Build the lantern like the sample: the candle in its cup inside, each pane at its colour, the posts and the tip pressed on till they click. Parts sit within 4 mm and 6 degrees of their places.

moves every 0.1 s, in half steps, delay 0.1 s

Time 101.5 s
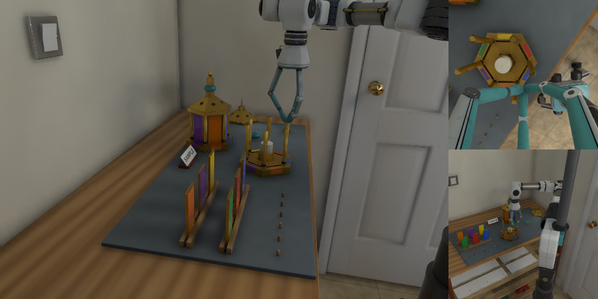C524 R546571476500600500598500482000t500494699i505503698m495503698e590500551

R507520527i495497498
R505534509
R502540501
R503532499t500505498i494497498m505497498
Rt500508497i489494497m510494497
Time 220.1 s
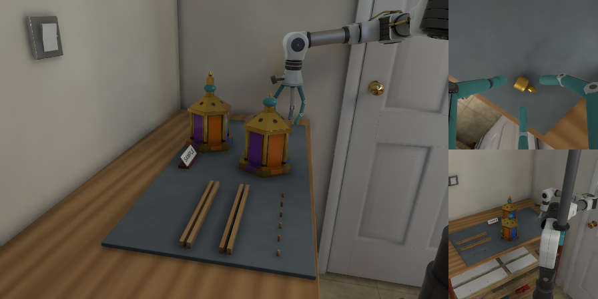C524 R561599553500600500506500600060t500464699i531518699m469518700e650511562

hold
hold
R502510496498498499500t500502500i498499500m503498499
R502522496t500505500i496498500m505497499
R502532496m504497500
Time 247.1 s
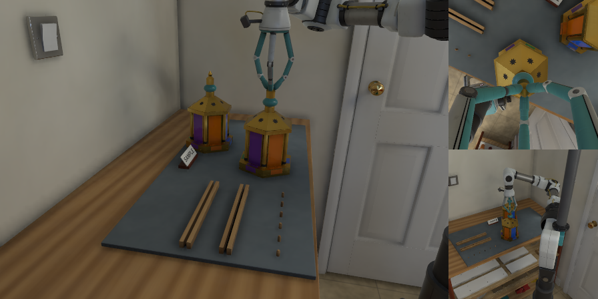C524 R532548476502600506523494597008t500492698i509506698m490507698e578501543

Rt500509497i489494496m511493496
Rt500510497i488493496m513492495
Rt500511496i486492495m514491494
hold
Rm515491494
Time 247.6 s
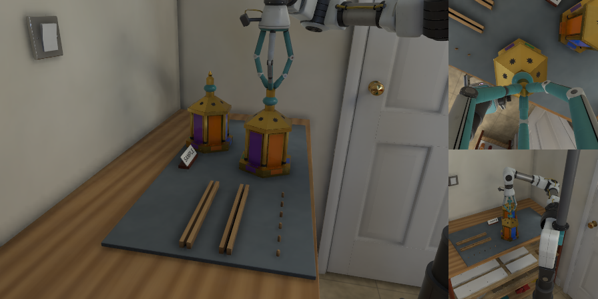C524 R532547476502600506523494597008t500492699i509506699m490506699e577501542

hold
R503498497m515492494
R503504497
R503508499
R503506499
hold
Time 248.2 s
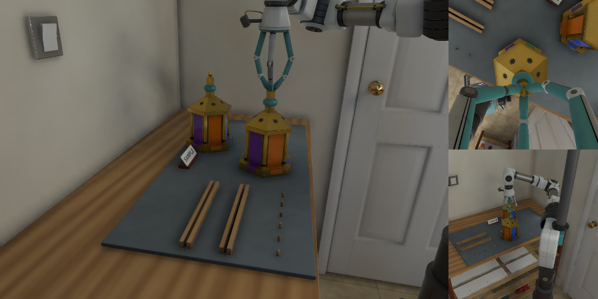C524 R532548476502600506523494597008t500492699i509506699m490506699e577501542

hold
R503500499t500509497i489493495m512493495
Rt500503499i496497498m505497498
Rt500499500i501500500m499500500
R503498499t500499500i501501500m499501500
R503496499t500498500i502501500m498501500
R503490499t500498500i502501500m498501500
R503472499t500494500i504502500m496502500
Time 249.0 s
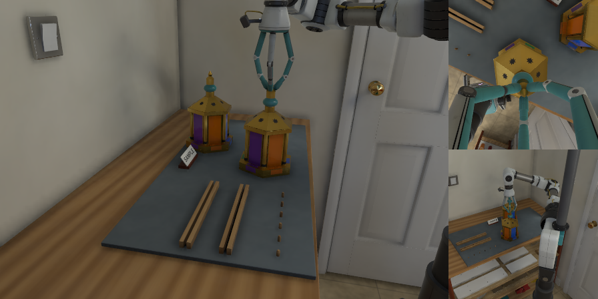C524 R532548476502600506523494597012t500489699i511507699m488508699e578501542

R505452498t500489500i509505500m491504500
R508442497t500487500i510506500m490505500
R511442496
R513446495t500496501
R514448493
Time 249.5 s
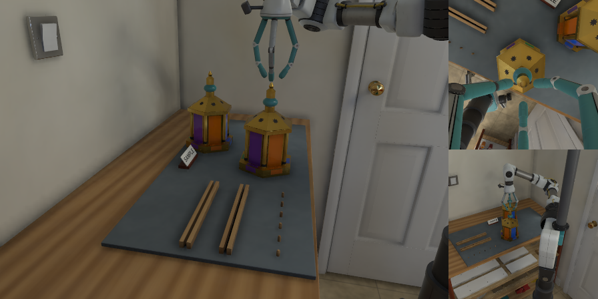C524 R532539476502600506523494597039t500474699i522513699m477513700e576500541

R516448494i501500500
R524448491
R534448489e516450507
R541448486e518446508
R545446483e521446512
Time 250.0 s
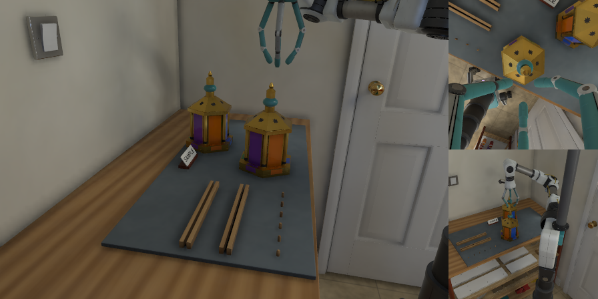C524 R536530474502600506523494597040t500474700i523513699m477513700e575493540

R548446482e518452508
R541454486e516462507
R528470491
hold
hold
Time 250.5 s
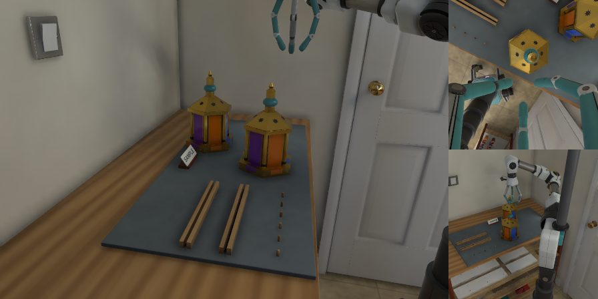C524 R543521472502600506523494597040t500474700i523513699m477513700e578483541

hold
hold
hold
hold
hold
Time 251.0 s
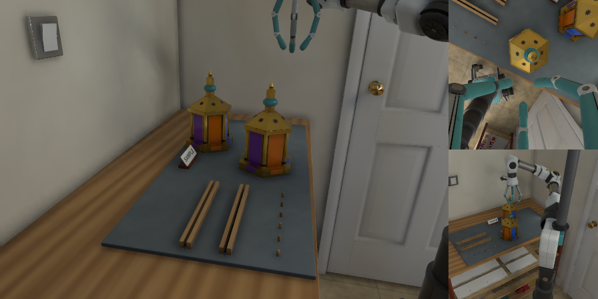C524 R543521472502600506523494597040t500474700i523513699m477513700e578482541

hold
hold
hold
hold
hold
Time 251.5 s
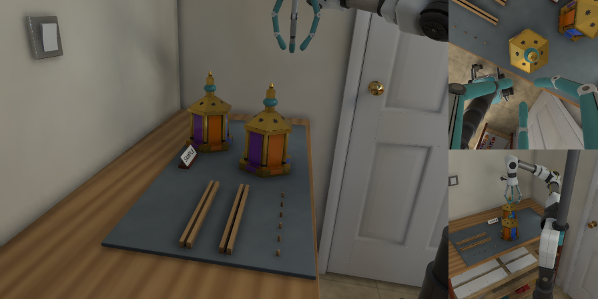C524 R543521472502600506523494597040t500474700i523513699m477513700e578482541

done
